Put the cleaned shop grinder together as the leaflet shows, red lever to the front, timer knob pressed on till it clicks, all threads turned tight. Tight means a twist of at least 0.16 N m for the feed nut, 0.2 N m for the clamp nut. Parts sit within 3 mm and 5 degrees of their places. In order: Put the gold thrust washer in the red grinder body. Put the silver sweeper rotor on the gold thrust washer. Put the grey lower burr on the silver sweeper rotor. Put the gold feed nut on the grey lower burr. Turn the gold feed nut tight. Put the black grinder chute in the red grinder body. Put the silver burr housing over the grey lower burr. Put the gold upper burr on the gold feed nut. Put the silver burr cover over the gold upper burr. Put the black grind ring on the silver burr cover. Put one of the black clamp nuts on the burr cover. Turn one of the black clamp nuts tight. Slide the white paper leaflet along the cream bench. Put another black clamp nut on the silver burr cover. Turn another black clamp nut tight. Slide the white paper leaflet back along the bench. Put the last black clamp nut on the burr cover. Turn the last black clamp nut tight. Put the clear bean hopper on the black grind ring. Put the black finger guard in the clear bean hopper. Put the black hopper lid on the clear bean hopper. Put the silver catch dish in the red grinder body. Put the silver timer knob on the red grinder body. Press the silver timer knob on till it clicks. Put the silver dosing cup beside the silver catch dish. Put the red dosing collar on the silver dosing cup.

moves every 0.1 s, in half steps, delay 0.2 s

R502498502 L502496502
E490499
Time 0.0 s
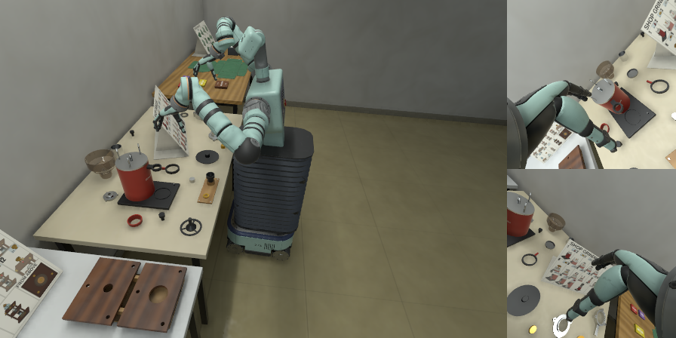C538 R450615573500600500401500515081t513490603i518589604m503590605e473570645 L427633479500600500599500485081t513510603i518411604m503410605e501625436

E465496
R504496502 E435492
L504496502 E415490
E415490
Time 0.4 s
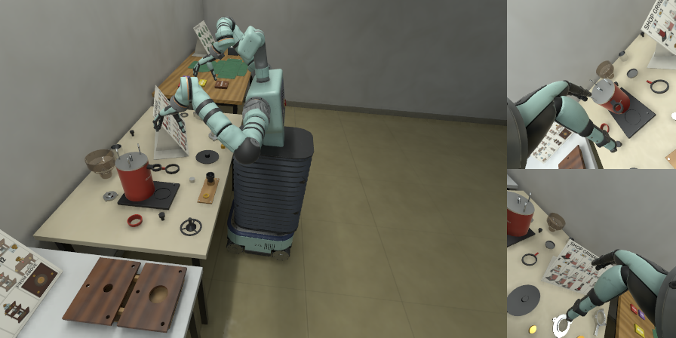C538 R450615573500600500401500515081t513490603i518589604m503590605e473570645 L427633479500600500599500485081t513510603i518411604m503410605e501625436

E436492
hold
hold
hold
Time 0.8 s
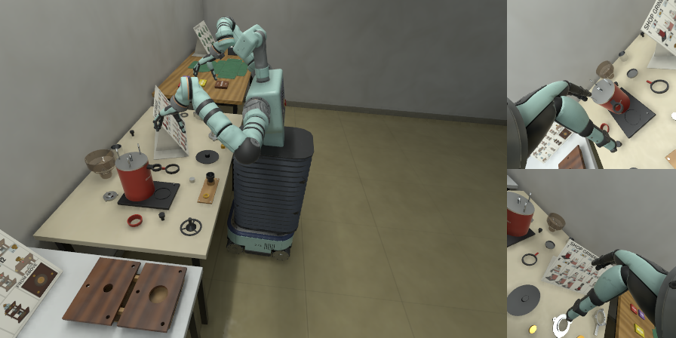C538 R450615573500600500401500515081t513490603i518589604m503590605e473570645 L427633479500600500599500485081t513510603i518411604m503410605e501625436

hold
hold
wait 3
R504502500497502497500
R509506496495504494500e497502499
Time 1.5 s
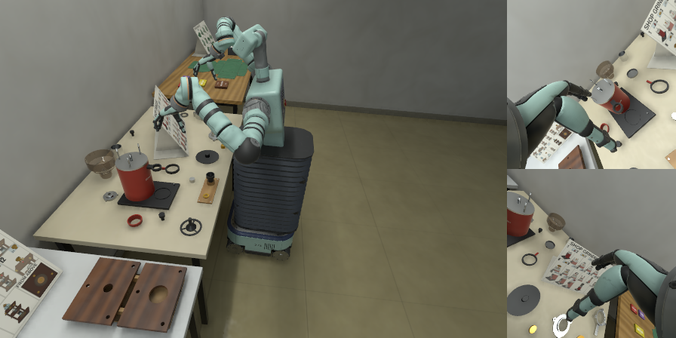C538 R450615573500600500401500515081t513490603i518589604m503590605e473570645 L427633479500600500599500485081t513510603i518411604m503410605e501625436

R515510493492504488500e499500498
R519514489487508482500e499500498
R523518488483512477500e497502499
R529520482481514471500e496504500
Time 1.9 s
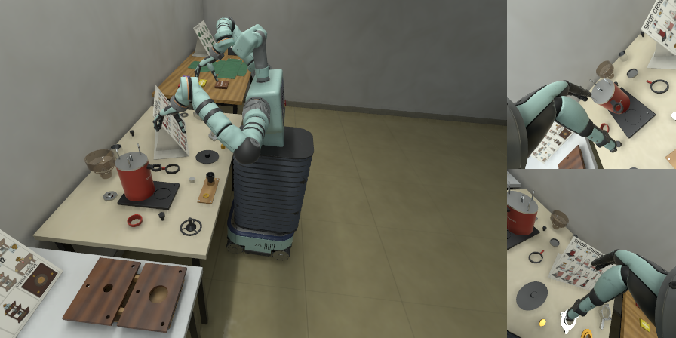C538 R453618571510599494402511519081t513490603i518589604m503590605e473570645 L427633479500600500599500485081t513510603i518411604m503410605e501625436

R533520476478520466500e495504498
R538518472474526461500e497504497
R544512465471530454500e496504500
R548506461468538449500e496504500
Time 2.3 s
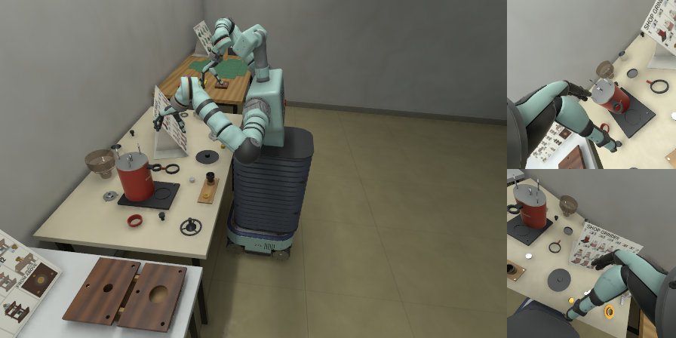C538 R461622565531591474412538529081t513490603i518589604m503590605e472571644 L427633479500600500599500485081t513510603i518411604m503410605e501625436

R548498455468546442500e496504500
R542488448467554436500e493506499
R536476442467562431500e493506499
R523464439470572424500e494506501
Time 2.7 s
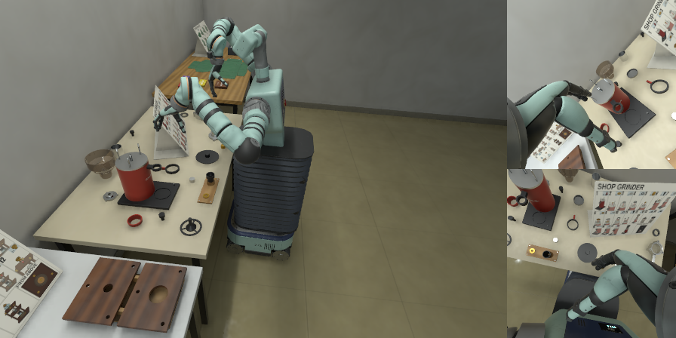C538 R471622553550562440451578539081t513490603i518589604m503590605e471571644 L427633479500600500599500485081t513510603i518411604m503410605e501625436

R508454439472578418500e494508501
R488446440476584412500e492508501
R464444444478590407500e492508501
R443446451480592402500e494506501
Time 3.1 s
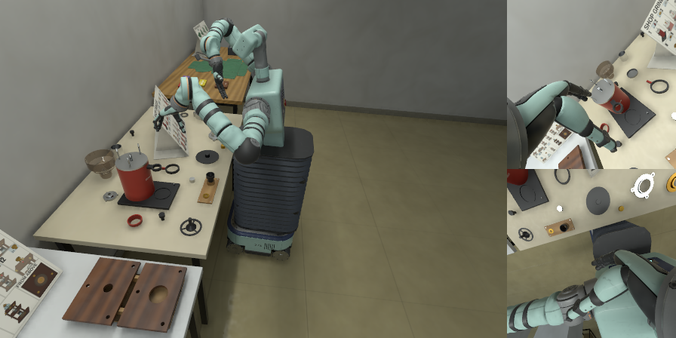C538 R472611538527520406529592528081t513490603i518589604m503590605e471572643 L427633479500600500599500485081t513510603i518411604m503410605e501625436

R425448459482596396500e496506500
R413454471484598391500e498502501
R410462485485600388500e503498501
R414470499484602387500
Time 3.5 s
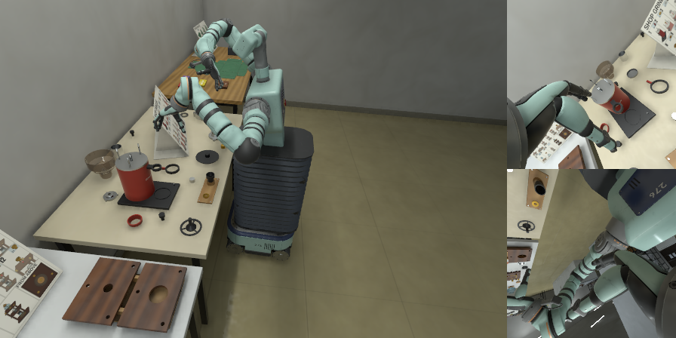C538 R453600528464511407587540471081t513490603i518589604m503590605e471572643 L427633479500600500599500485081t513510603i518411604m503410605e501625436

R425482514482602387500
R441496531482600392500
R460506542481598399500e518484501
R477516552480596406500e520484500
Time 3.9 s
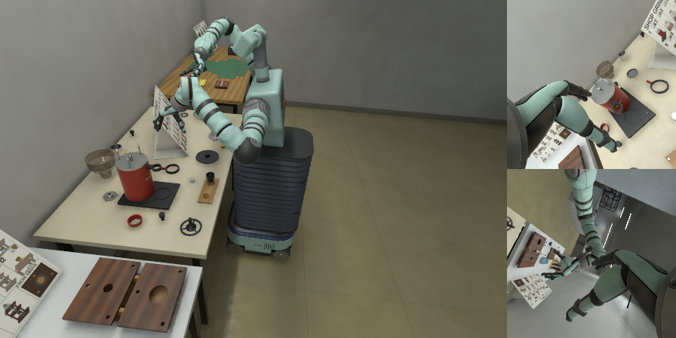C538 R435598531433553448542469415081t513490603i518589604m503590605e474569643 L427633479500600500599500485081t513510603i518411604m503410605e501625436

R491524559481594414500e522482499
R504528564484590424500e521482497
R519528566488586435500e521482497
R528528567491582445500e522484495
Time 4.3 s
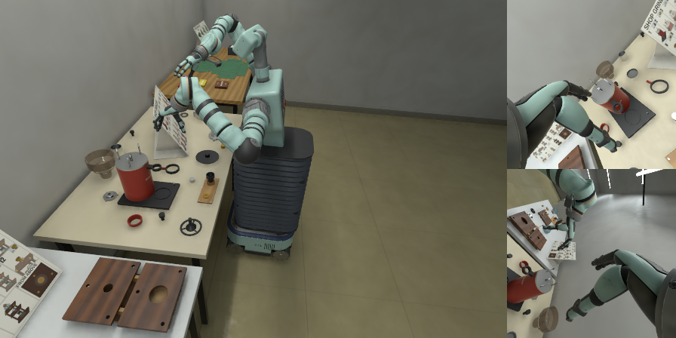C538 R432605544456588480452458423081t513490603i518589604m503590605e478565643 L427633479500600500599500485081t513510603i518411604m503410605e501625436

R534526566495576454500e520486495
R538520564498568461500e517486494
R538514560501562469500e515486495
R537512553505554476500e514490492
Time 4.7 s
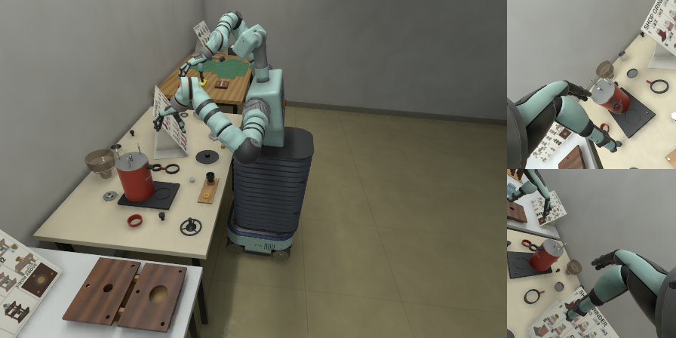C538 R439612559484598491407482468081t513490603i518589604m503590605e483562644 L427633479500600500599500485081t513510603i518411604m503410605e501625436

R534508546505546482500e510492493
R531502539505538487500e508494494
R527500532507528490500e506494495
R520500524506520493500e505498496
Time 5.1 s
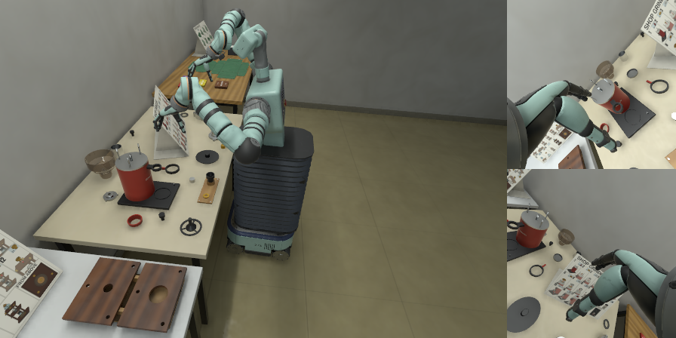C538 R447615569497600497400497503081t513490603i518589604m503590605e486560643 L427633479500600500599500485081t513510603i518411604m503410605e501625436

R514498516503514497500e503498497
R509498509501508497500
R504496505502502499500
hold
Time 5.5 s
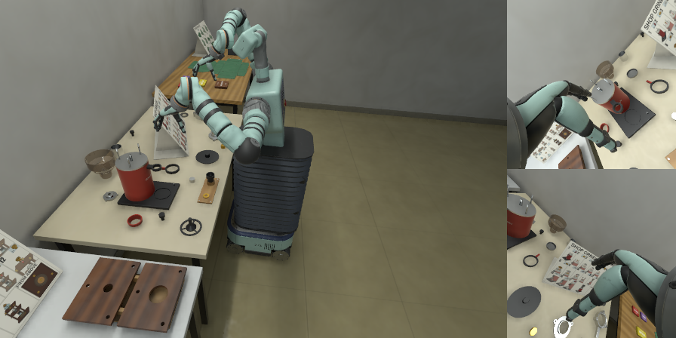C538 R450615573500600500401500515081t513490603i518589604m503590605e487559643 L427633479500600500599500485081t513510603i518411604m503410605e501625436

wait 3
R503496503
R506496504
hold
hold
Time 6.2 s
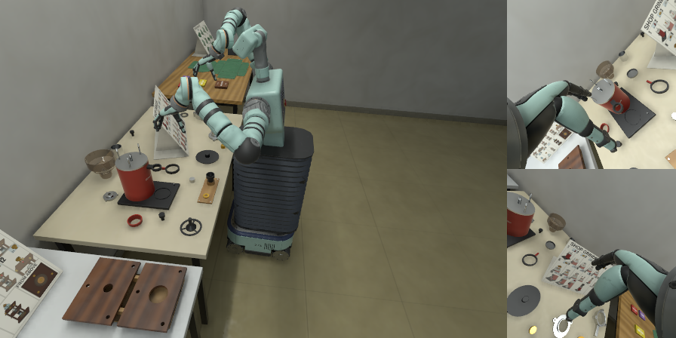C538 R450615573500600500401500515081t513490603i518589604m503590605e487559643 L427633479500600500599500485081t513510603i518411604m503410605e501625436

R503496501
hold
Rt500504501i500497501m500496500 L505504498499502498500
Rt500509501i500491501m500490500 L514522487499508492500
Rt500511501i500489501m500488500 L523544474500514485500
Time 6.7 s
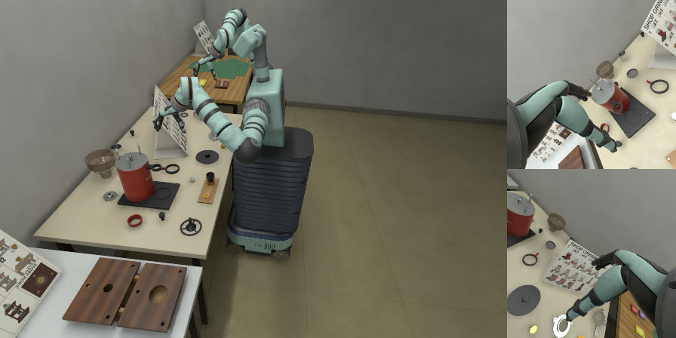C538 R450615573500600500401500515081t513490603i518589604m503589605e487559643 L428633479501600500599499484081t513510603i518411604m503410605e502625436

Rt500513500i500488500m500488500 L536564462500518480500
Rt500511500i500489500m500488500 L543572454498520477500
Rt500512500i500489500m500488500 L548574455497520475500
Rt500507500i500496500m500497500 L552574455497520475500
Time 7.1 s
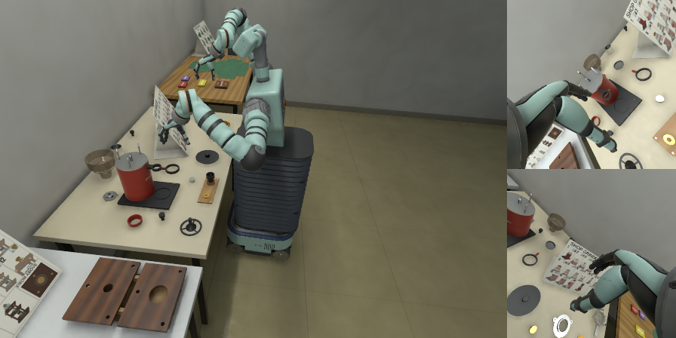C538 R450615573500600500401500515057t513505605i518574605m504574605e487559643 L435647470515599499595485472081t513510603i518411604m503410605e508634435

Rt500501500m500499500 L555572456497520475500
Rt500501500i500499500m500499500 L557570457497518475500
Rt501515498i500489499m500493499 L560568458498516477500e536532508
Rt500502500i500497500m500497500 L562566457496516477500
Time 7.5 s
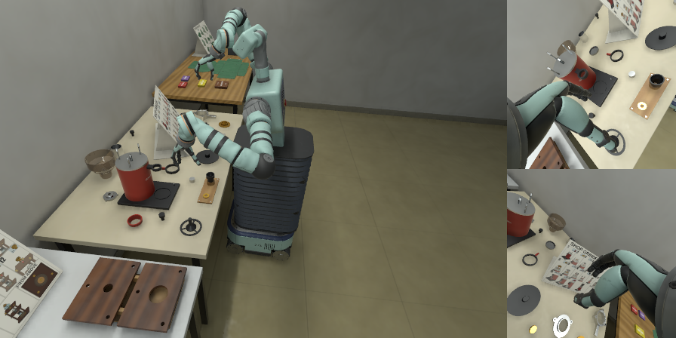C538 R450615573500600500401500515047t513510605i518569605m504569605e487559643 L447664460533594494585468458081t513510603i518411604m503410605e518642436

L563566459496516477500
L566566462496516477500
L569566463496516477500
Rt500499500 L570564464496514477500e533524514
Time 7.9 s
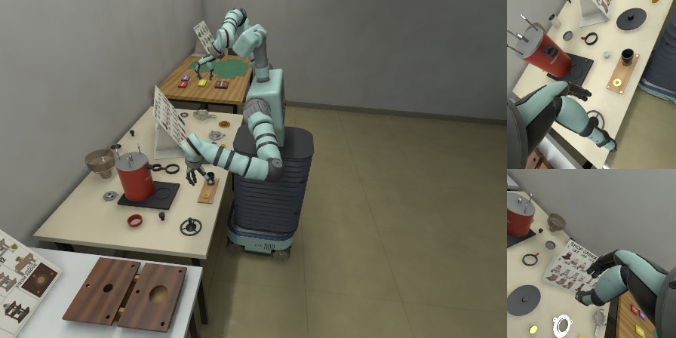C538 R450615573500600500401500515040t513513605i518566605m504566605e487559643 L462680450547587488572454449081t513510603i518411604m503410605e527648439

L570564466496512477500e532528517
L572564470496514477500e532524517
L573564472495514478500e532524518
L574564475495512478500e531526521
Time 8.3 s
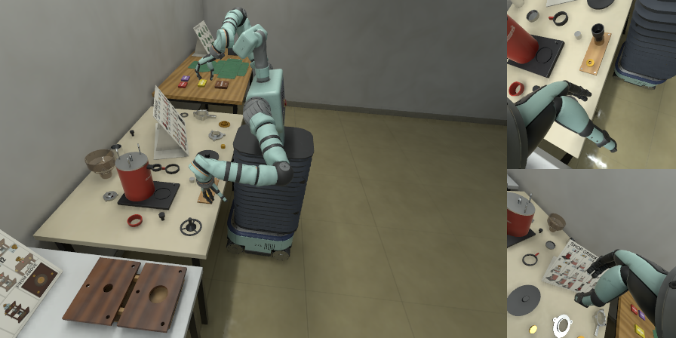C538 R450615573500600500401500515041t513512605i518566605m504566605e487559643 L478695442560578481557442442081t513510603i518411604m503410605e535654443

L576562479496512477500e529532524
L577564481495512478500e528534527
L577566485495512478500e528520523
L578564489494512476500e528518523
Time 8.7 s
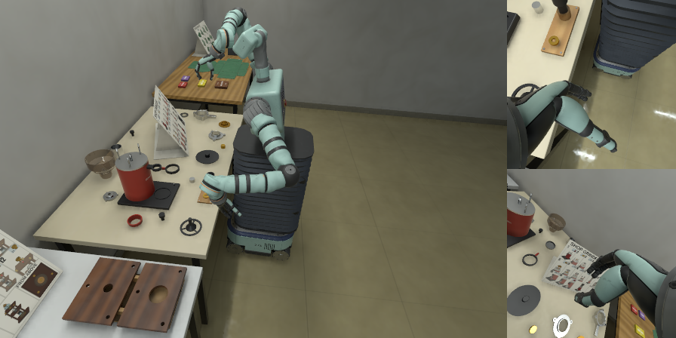C538 R450615573500600500401500515041t513512605i518566605m504566605e487559643 L496710436570566473541432440081t513510603i518411604m503410605e543660448

L580564493494512476500
L581566499495512478500
L579564506494512476500
L578564513493512475500e520548550
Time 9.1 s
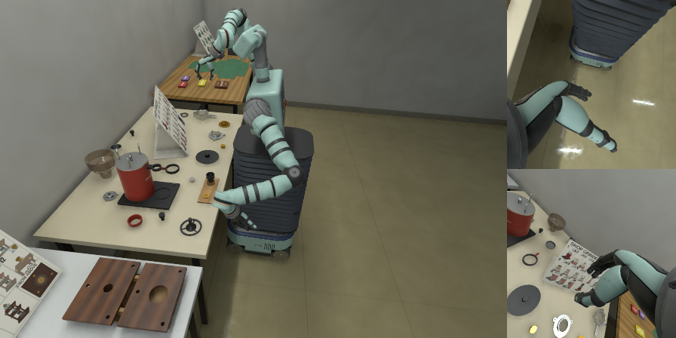C538 R450615573500600500401500515041t513512605i518566605m504566605e487560643 L514725434578551464522424439081t513510603i518411604m503410605e549666455

L577566520493510475500
L576566527491510475500
L574564537490512474500
L571562547490512474500
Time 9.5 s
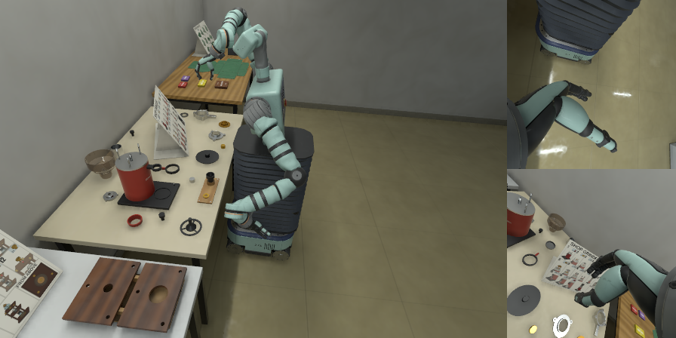C538 R450615573500600500401500515041t513512605i518566605m504566605e487559643 L532740438583533456501419442081t513510603i518411604m503410605e554676466

L565560556490510474500
L558556566490510474500e498536545
L550550576490510474500
L540544580489508476500
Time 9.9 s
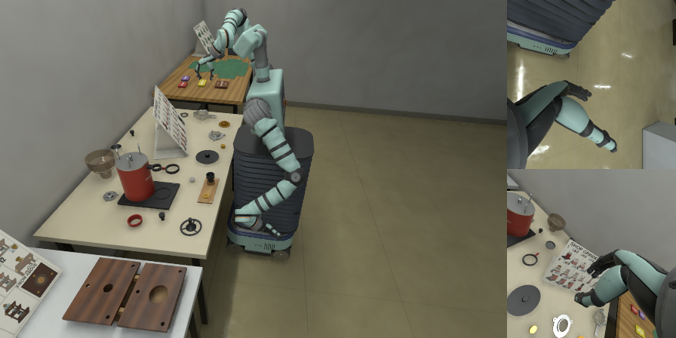C538 R450615573500600500401500515041t513512605i518566605m504566605e487559643 L547753450584510447478417448081t513510603i518411604m503410605e555683476

L528532568492506482500
L519520548494504487500
L509508525
hold
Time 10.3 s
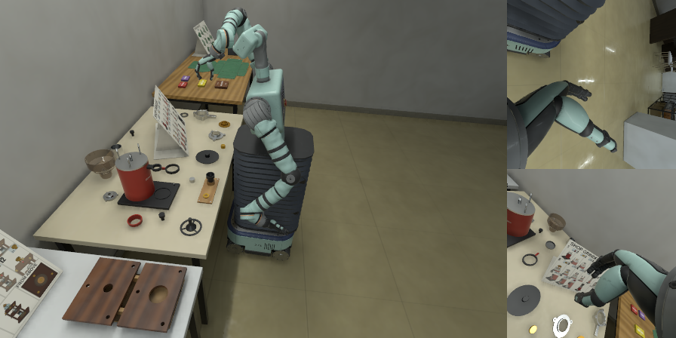C538 R450615573500600500401500515041t513512605i518566605m504566605e487559643 L553761464581494442462419455081t513510603i518411604m503410605e552690484

L501496502
hold
B500501502
B500506509
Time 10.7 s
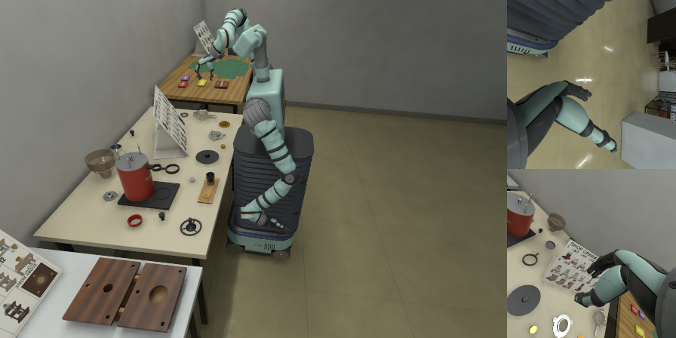C538 R450615573500600500401500515041t513512605i518566605m504566605e487559643 L553761465581494442462419456081t513510603i518411604m503410605e552690485

B500513522
B499521536
B498529548
B498535557
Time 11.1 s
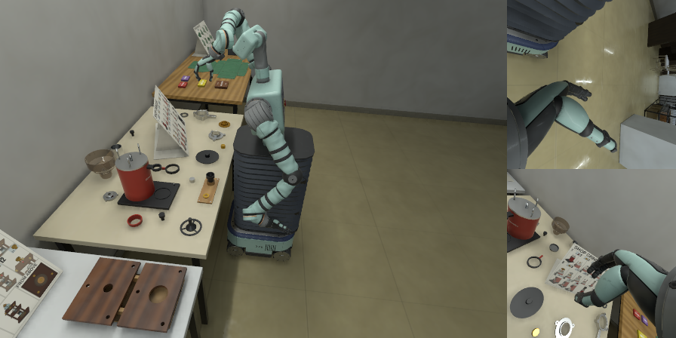C538 R449615564500600500400500508041t513512605i518566605m504566605e482559634 L559760462585493448465419454081t513510603i518411604m503410605e557690481

B498539565
B497542570
B497543571
B497543570
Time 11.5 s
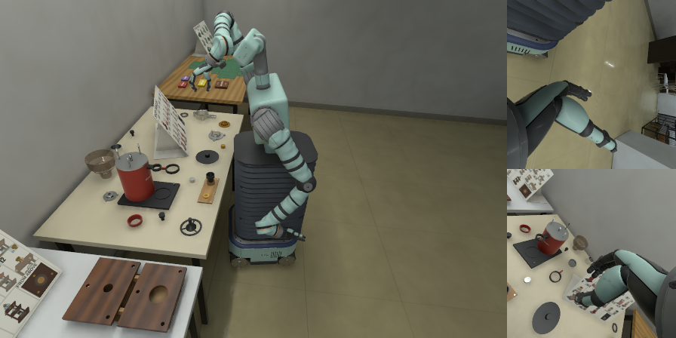C538 R451615528500600500401500488041t513512605i518566605m504566605e469559605 L579761451594494465475419447081t513510603i518411604m503410605e573690470

B497540567
B497536560
B498531551
B499524540
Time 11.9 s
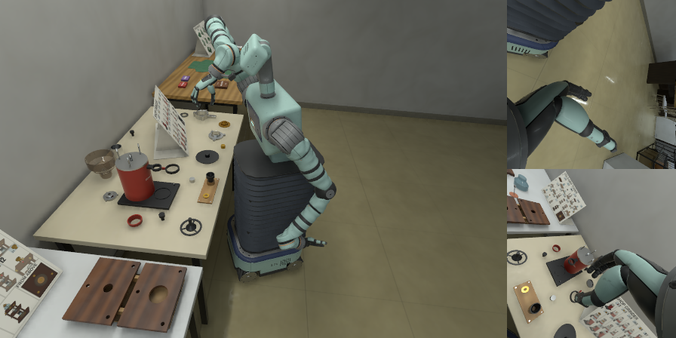C538 R461615493500600501405500468041t513512605i518566605m504566605e462559573 L602761444599494485486419443081t513510603i518411604m503410605e592690462

L500496504 B500516526
B500508512
hold
hold
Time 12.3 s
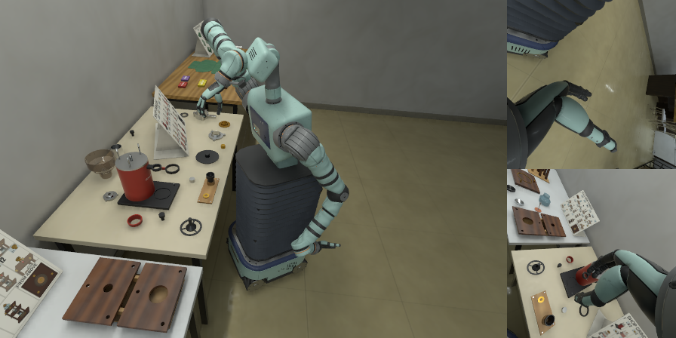C538 R467615480500600501408500460041t513512605i518566605m504566605e461559560 L612761443600494494491419442081t513510603i518411604m503410605e600690459

hold
hold
hold
Re480514495
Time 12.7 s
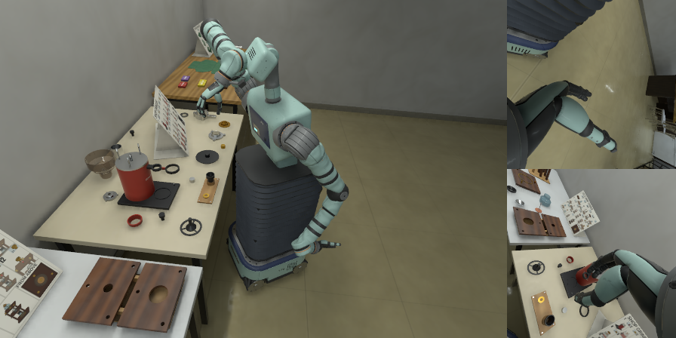C538 R467615481500600500408500460041t513512605i518566605m504566605e461559559 L611761443600494494491419442081t513510603i518411604m503410605e600690459

Re453532486
Re442544478
R499498504e445548474
Re449550471
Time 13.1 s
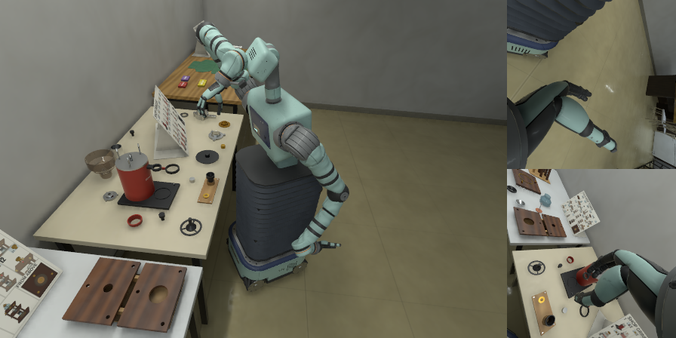C538 R467614480500600500408500460041t513512605i518566605m504566605e453565556 L611761443600494494491419442081t513510603i518411604m503410605e600690459

R500516502e459546474
R497540504e470536482
R496566503
R494586503500498500500
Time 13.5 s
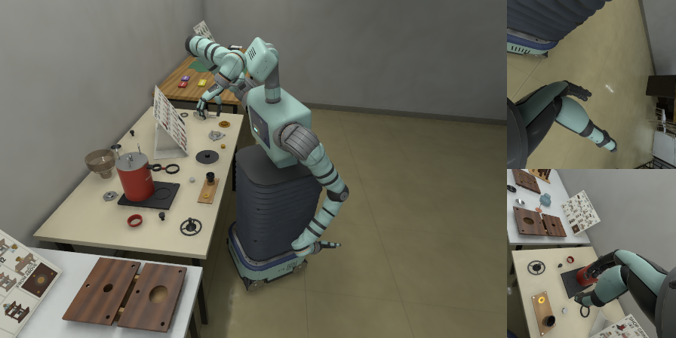C538 R466619480500600500408500460041t513512605i518566605m504566605e444575551 L611761443600494494491419442081t513510603i518411604m503410605e600690459

R492596503
R490596503500498500500e466556479
R489596505500498500500e467564477
R491596505500496500500e466570479
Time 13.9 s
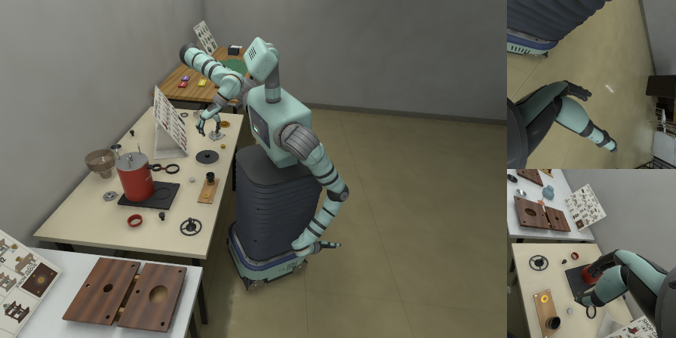C538 R464640480500600500409500459041t513512605i518566605m504566605e438585546 L611761443600494494491419442081t513510603i518411604m503410605e600690459

R491596505500496500500e470572480
R492596503498494500500e472578486
R492596503498492500500e473586490
R489596505500492500500e476592495
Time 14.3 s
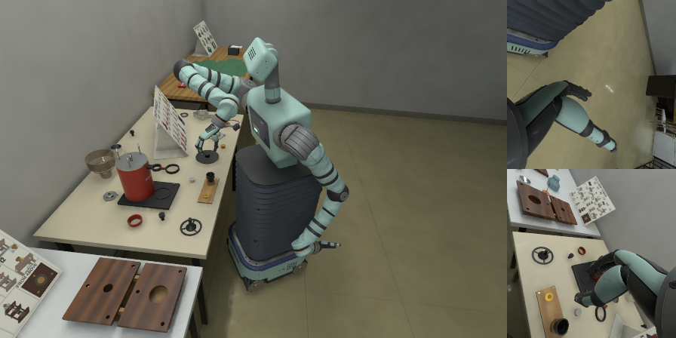C538 R461662481500600500410500456041t513512605i518566605m504566605e431602542 L611761443600494494491419442081t513510603i518411604m503410605e600690459

R489596505500492500500e480598501
R490596503498488500500e482612514
R490596503498484502500e487618524
R489596505498482502500
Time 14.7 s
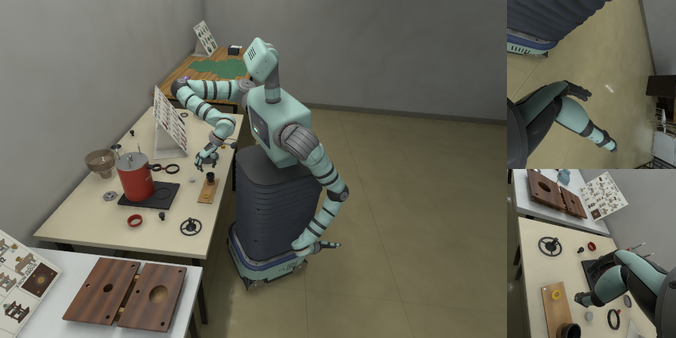C538 R459685481501600501414501449041t513512605i518566605m504566605e426624542 L611761443600494494491419442081t513510603i518411604m503410605e600690459

R489594505498480500500
R489592505500478500500
R492578503500484502500
R496558503
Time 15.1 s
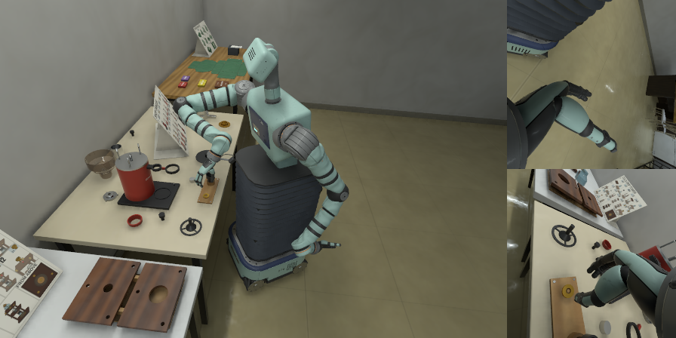C538 R457707481500600501423501437041t513512605i518566605m504566605e426645550 L611761443600494494491419442081t513510603i518411604m503410605e600690459

R498534502498498500500
R500510502
hold
hold
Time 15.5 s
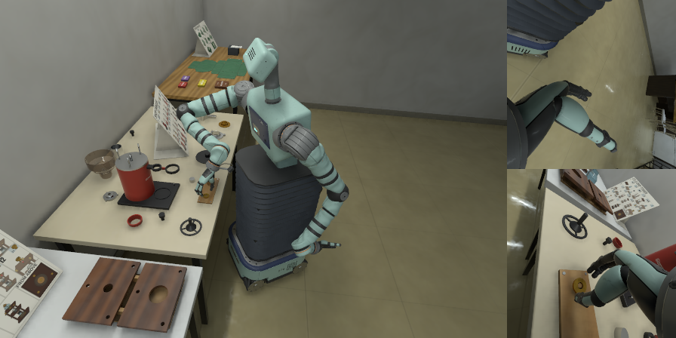C538 R456715481500600500425500434041t513512605i518566605m504566605e427651552 L611761443600494494491419442081t513510603i518411604m503410605e600690459

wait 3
R500496498
hold
hold
R500510502e502500498
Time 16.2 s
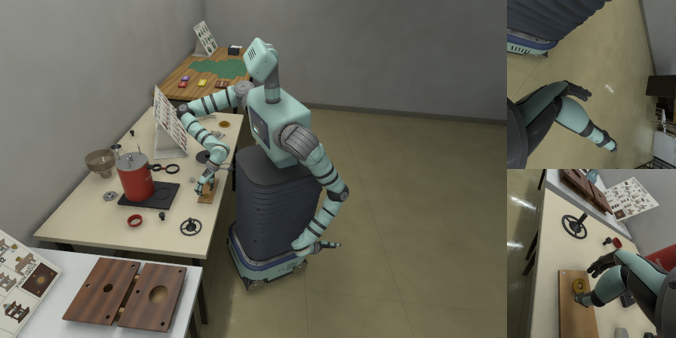C538 R456715481500600500425500434041t513512605i518566605m504566605e427651552 L611761443600494494491419442081t513510603i518411604m503410605e600690459

R498522502
R500524502
R501522504
R502512502
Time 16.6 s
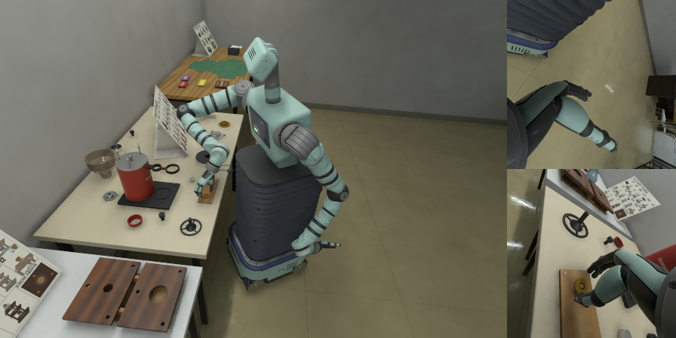C538 R456719481500600500425500434041t513512605i518566605m504566605e428653551 L611761443600494494491419442081t513510603i518411604m503410605e600690459

hold
hold
hold
Rt500505500i500495500m500495500
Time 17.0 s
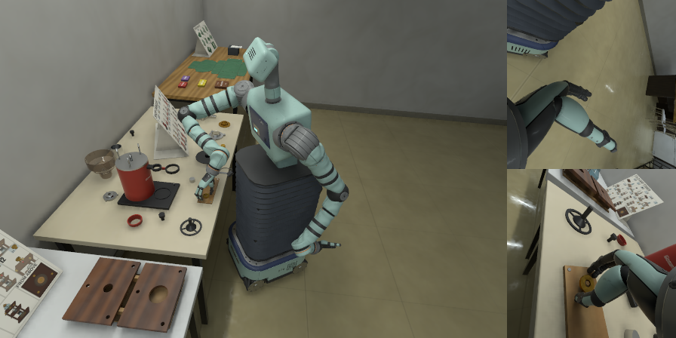C538 R456721481500600500425500434041t513512605i518566605m504566605e428654552 L611761443600494494491419442081t513510603i518411604m503410605e600690459

hold
Rt500505500i500495500m500495500
Rt500504500i500494500m500495500
Rt500504500i500494500m500495500
Rt500504500i500494500m500495500
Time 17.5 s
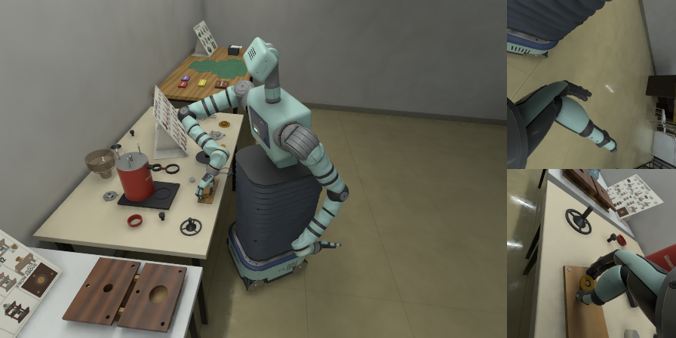C538 R456721481500600500425500434031t513517605i518560606m504561605e428654552 L611761443600494494491419442081t513510603i518411604m503410605e600690459

Rt500504500i500494500m500495500
Rt500499500i500499500m500495500
Rt500504499i500497499m500499499
Rt500509498i500495498m500499499
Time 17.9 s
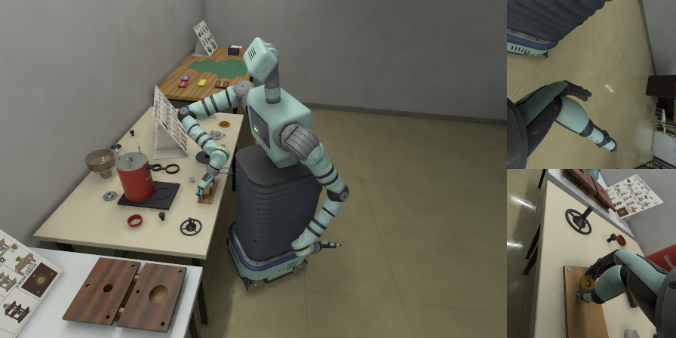C538 R456721481500600500425500434025t513519605i518556606m504556606e428654552 L611761443600494494491419442081t513510603i518411604m503410605e600690459

Rm500500499
R500496502m500498499
R500482502t501507499
R500460502t501505499i499497499
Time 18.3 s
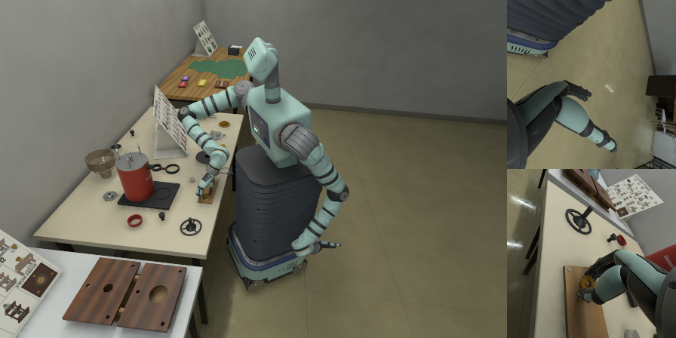C538 R456721481500600500425500434023t512520604i518555605m503556605e428654552 L611761443600494494491419442081t513510603i518411604m503410605e600690459

R493440507
R478426515502502500500m500498500e481440518
R461420521t501507499i500496500e480428530
R449420521500502500500e482430544
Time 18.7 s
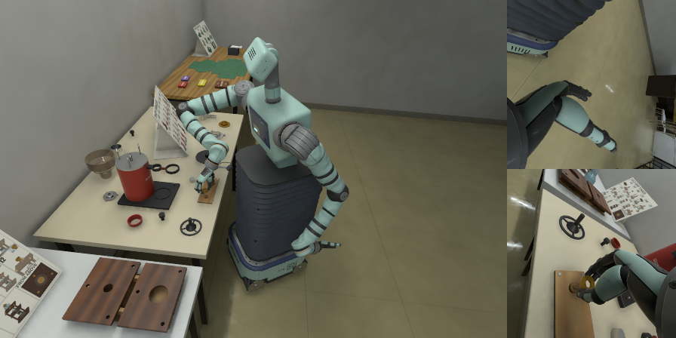C538 R453709483500600500424500435023t513520604i517555605m503556605e425646554 L611761443600494494491419442081t513510603i518411604m503410605e600690459

R439422518500504500500t501508498i500495499
R434422511500506500500m500497499
R433424505500506500500
R429428501500506502500
